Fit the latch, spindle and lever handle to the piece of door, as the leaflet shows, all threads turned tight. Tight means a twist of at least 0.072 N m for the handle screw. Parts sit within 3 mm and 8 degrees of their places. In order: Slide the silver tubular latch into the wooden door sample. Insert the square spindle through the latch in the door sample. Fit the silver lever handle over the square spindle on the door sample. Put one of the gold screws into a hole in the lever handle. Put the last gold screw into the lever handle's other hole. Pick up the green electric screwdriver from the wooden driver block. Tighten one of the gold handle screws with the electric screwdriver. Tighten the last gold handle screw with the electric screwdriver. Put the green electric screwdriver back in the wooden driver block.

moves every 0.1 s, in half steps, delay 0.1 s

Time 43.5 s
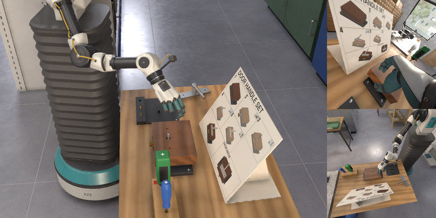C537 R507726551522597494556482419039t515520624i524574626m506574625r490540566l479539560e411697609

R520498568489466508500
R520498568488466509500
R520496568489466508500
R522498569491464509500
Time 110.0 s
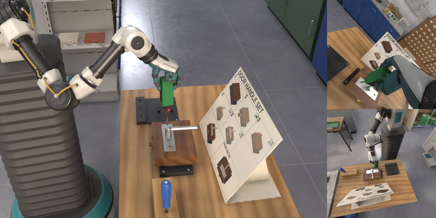C537 R497687532502600495597499525036t515520624i523570625m506571625r490543556l478542551e409684516

hold
R496510503
hold
hold
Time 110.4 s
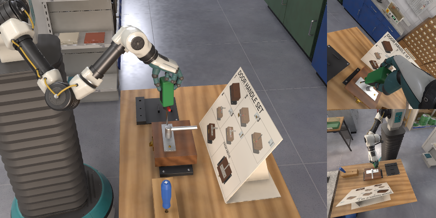C537 R496687532502600495597499526036t511520624i524570625m506572625r490543556l478542551e408684515

Rt509529492m499484495
hold
Rt515530492i497489497
hold
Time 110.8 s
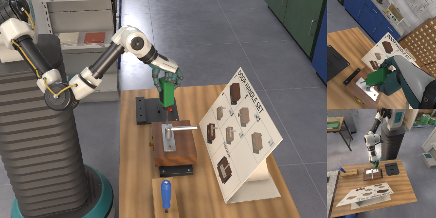C537 R496687533502600495596499526035t505519623i524567624m507572625r490543556l478542551e408684515

Rt521531492i498491498
hold
Rt522532492
R498508499499504502500t523532491i498491497
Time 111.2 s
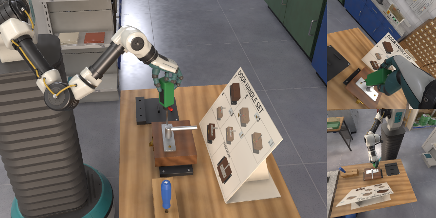C537 R496687533502600495596499527035t505519623i523567625m507572625r490543556l478542551e408684515

R498506499499498502500
R498504499501490503500
R500500500501482503500t522532491i497490497m498483495
R499496502499474502500
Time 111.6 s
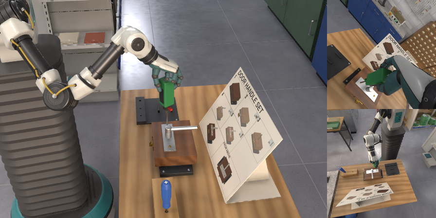C537 R496687532503600495595499532036t508519624i523568624m507572625r490543556l478542551e408683513

R498494504499470502500
R498492504500468500500
R498492504500466500500t515532490m499486495
R495492504500466500500
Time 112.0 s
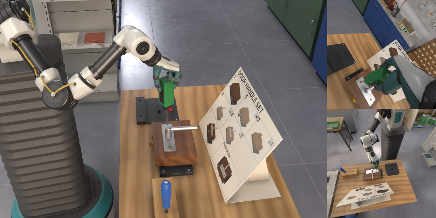C537 R497687532503600495584500554036t517519625i522570625m506570625r490543556l478542551e409679510

R495492504501466498500
R496488503501468498500t506530491i500485497
R497468501500474500500t502529491i500484496m500488496
R497446501500484500500t498528492m500489496
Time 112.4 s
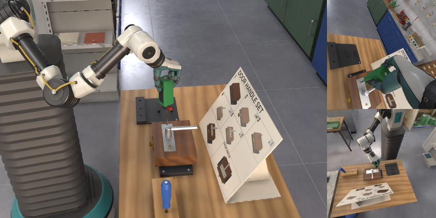C537 R497686532504600496565500576034t527521624i522572625m505569625r490543556l478542551e412675510

R496424495500498500500
R495422488500510500500t494528492
R496438477500524500500t493528492
R498464467500534500500
